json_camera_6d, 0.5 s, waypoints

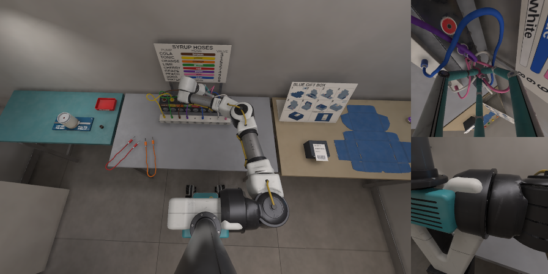R 33 -280 1190, 46 2 89, 71 -62 -35, 11, tips 0 -10 198, 10 4 199, -13 7 199. Base. Head 0 68. Camera 1169, 0 -37 -93
{"arm": {"position": [0.033, -0.280, 1.190], "rotation": [-0.541, -0.788, 0.295, 0.705, -0.616, -0.352], "gripper": 0.011, "thumb": [0.000, -0.010, 0.198], "index": [0.010, 0.004, 0.199], "middle": [-0.013, 0.007, 0.199]}, "base": [0.000, 0.000, 0.000], "head": [0.001, 1.186]}

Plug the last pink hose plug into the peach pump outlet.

{"arm": {"position": [0.035, -0.275, 1.202], "rotation": [-0.541, -0.790, 0.290, 0.702, -0.614, -0.362], "gripper": 0.000, "thumb": [0.000, -0.004, 0.196], "index": [-0.001, -0.001, 0.195], "middle": [0.000, 0.000, 0.195]}, "base": [0.000, 0.000, 0.000], "head": [0.014, 1.187]}
